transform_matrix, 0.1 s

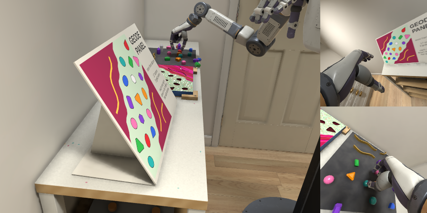R 230 -756 913, 3 -3 -100, 79 -62 4, 18, tips 15 24 125, 15 69 126, 6 44 74, -10 40 66, -22 39 60. L 381 22 1162, 35 0 -94, -94 -2 -35, 96, tips 15 12 123, 21 -106 124, 4 -106 125, -13 -107 122, -28 -104 102. Base. Camera 832 470 1257, -34 -82 -45, -93 37 2
right matrix: 0.619 0.785 0.029 0.230 0.786 -0.618 -0.025 -0.756 -0.002 0.038 -0.999 0.913; gripper: 0.018; thumb: 0.015 0.024 0.125; index: 0.015 0.069 0.126; middle: 0.006 0.044 0.074; ring: -0.010 0.040 0.066; little: -0.022 0.039 0.060
left matrix: 0.020 -0.938 0.345 0.381 -1.000 -0.020 0.004 0.022 0.004 -0.345 -0.939 1.162; gripper: 0.096; thumb: 0.015 0.012 0.123; index: 0.021 -0.106 0.124; middle: 0.004 -0.106 0.125; ring: -0.013 -0.107 0.122; little: -0.028 -0.104 0.102
base: 0.000 0.000 0.000

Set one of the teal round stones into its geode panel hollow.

right matrix: 0.672 0.740 0.027 0.222 0.741 -0.671 -0.027 -0.753 -0.002 0.038 -0.999 0.922; thumb: 0.015 0.023 0.125; index: 0.015 0.070 0.126; ring: -0.010 0.040 0.065; little: -0.021 0.039 0.060
left matrix: 0.020 -0.938 0.345 0.381 -1.000 -0.020 0.003 0.022 0.004 -0.345 -0.939 1.162
